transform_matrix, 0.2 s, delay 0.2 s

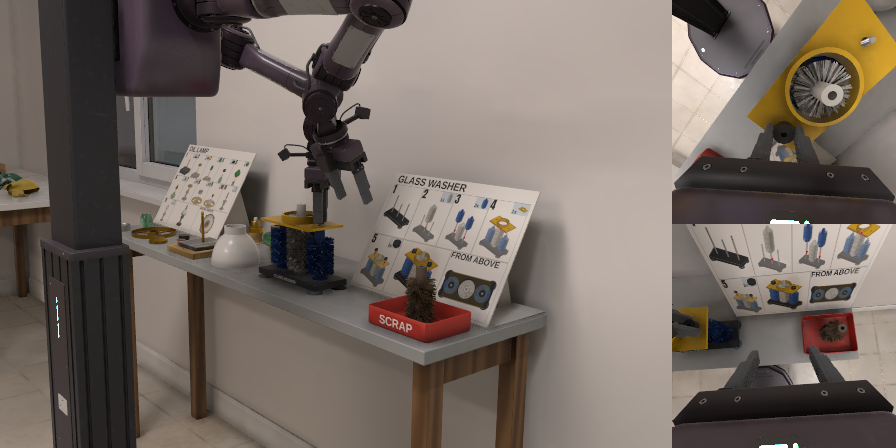R 366 -230 996, 43 0 -90, 1 -100 0, 71. L 445 -22 913, 0 0 -100, 81 59 0, 28. Base. Camera -641 -1403 1221, 62 76 -18, 77 -63 1
right matrix: 0.903 0.010 0.429 0.366 0.008 -1.000 0.005 -0.230 0.429 -0.001 -0.903 0.996; gripper: 0.071
left matrix: -0.586 0.810 -0.001 0.445 0.810 0.586 0.002 -0.022 0.003 0.001 -1.000 0.913; gripper: 0.028
base: 0.000 0.000 0.000

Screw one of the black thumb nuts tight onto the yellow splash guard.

right matrix: 0.903 0.009 0.429 0.366 0.008 -1.000 0.004 -0.230 0.429 0.000 -0.903 0.996
left matrix: -0.586 0.810 0.001 0.445 0.810 0.586 0.001 -0.022 0.000 0.002 -1.000 0.913; gripper: 0.018
